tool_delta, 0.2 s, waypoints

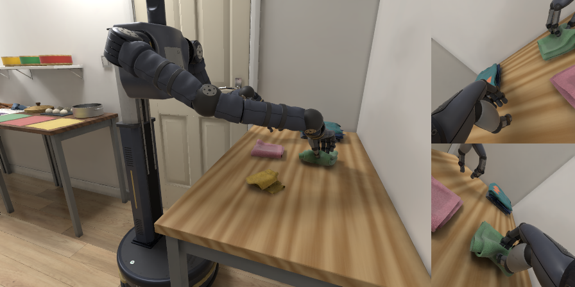R 375 327 822, 28 95 17, 51 -30 81, 9, tips 16 37 123, 21 61 125, 4 61 125, -13 56 122, -28 58 109. L 286 314 1125, 21 98 -4, -96 21 17, 23, tips 15 -28 124, 21 -66 125, 4 -66 125, -12 -67 121, -27 -69 109. Base. Camera 1172, -1 32 95, 100 2 0

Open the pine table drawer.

R501506484498502499491t500505499i500495498m500497499r500500500l500499500 L500500500t500500500i500500500m500500500r500500500l500500500 B500500500
